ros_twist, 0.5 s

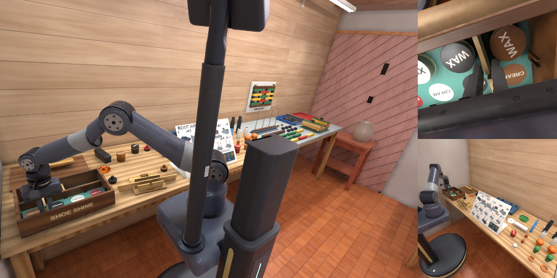R 408 508 40, 1 1 -100, -7 100 1, 16. Base. Camera -440 472 688, 69 -61 -39, -61 -78 12

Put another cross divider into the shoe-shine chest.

twist: {linear: {x: -0.004, y: -0.004, z: 0.055}, angular: {x: 0.00, y: 0.00, z: 0.00}}
gripper: {position: 0.016}
cmd_vel: {linear: {x: 0.000, y: 0.000}, angular: {z: 0.000}}
